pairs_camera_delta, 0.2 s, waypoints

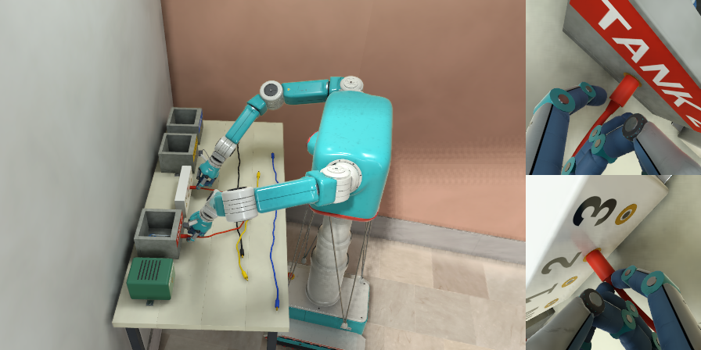R -268 46 1896, -56 73 40, 83 49 26, 0, tips 0 24 80, 7 0 122, 0 -6 96, -8 0 122. L -273 224 1701, -56 61 56, -83 -41 -37, 0, tips 0 -23 80, 17 0 123, 0 6 96, -17 0 123. Base. Camera 1373, 3 -74 -67

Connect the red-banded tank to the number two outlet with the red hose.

R: position x=+2 y=+0 z=+1 rotation rx=+0.2 ry=+0.3 rz=-0.3 thumb thumb_x=+0 thumb_y=+0 thumb_z=+6 index index_x=+11 index_y=+0 index_z=+0 middle middle_x=+0 middle_y=-8 middle_z=-12 ring ring_x=-11 ring_y=+0 ring_z=+0 | L: position x=+0 y=+0 z=+0 thumb thumb_x=+0 thumb_y=+0 thumb_z=+5 index index_x=+0 index_y=+0 index_z=+0 middle middle_x=+0 middle_y=+8 middle_z=-13 ring ring_x=+0 ring_y=+0 ring_z=+0 | base forward=-1 left=+0 turn_left=+0.0
